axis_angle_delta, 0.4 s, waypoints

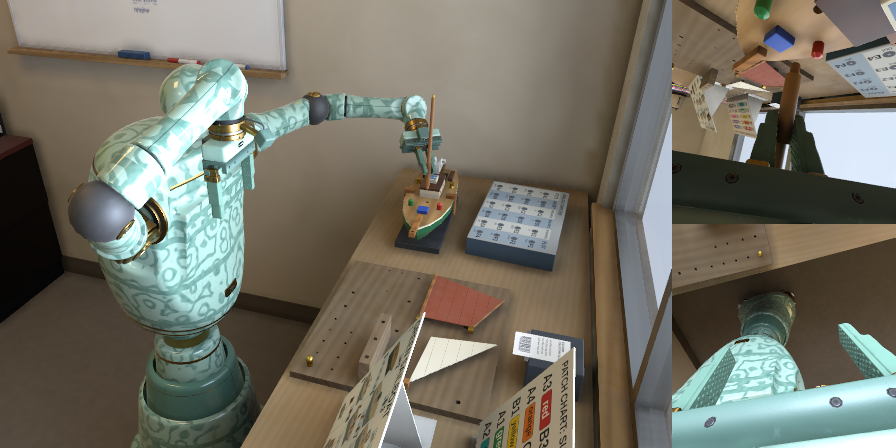R 303 -199 1278, 0 0 -100, 0 -100 0, 110. L 537 500 1057, 44 -69 -57, 85 53 0, 14. Base. Camera 813 -1087 1800, -29 82 -50, 95 33 -1

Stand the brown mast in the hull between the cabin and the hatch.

right position: 0.0 0.0 0.0
left position: -0.1 1.4 -2.6; rotation: -0.04 0.07 -1.00 0.9; gripper: 0.0
base: 0.0 0.0 0.0
